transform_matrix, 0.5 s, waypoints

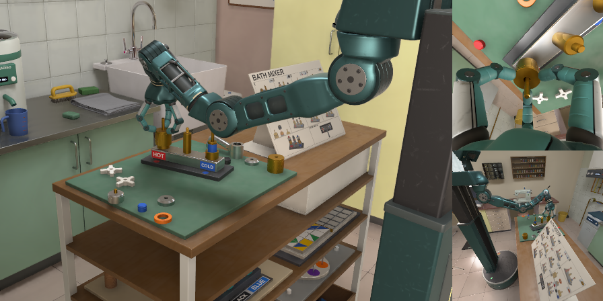R 659 43 105, 1 0 -100, -56 83 -1, 40, tips 0 -30 137, 25 14 135, -22 13 135. Base. Camera -417 900 568, 65 -68 -35, -71 -70 4
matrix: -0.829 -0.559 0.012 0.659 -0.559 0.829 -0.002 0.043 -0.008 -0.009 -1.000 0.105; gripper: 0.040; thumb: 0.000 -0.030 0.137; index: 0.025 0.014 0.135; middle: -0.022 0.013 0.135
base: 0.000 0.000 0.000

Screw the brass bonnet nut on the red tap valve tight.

matrix: -0.867 -0.499 -0.007 0.657 -0.499 0.867 0.000 0.041 0.006 0.004 -1.000 0.097; gripper: 0.025; thumb: 0.000 -0.009 0.125; index: 0.002 0.000 0.118; middle: 0.001 -0.003 0.116
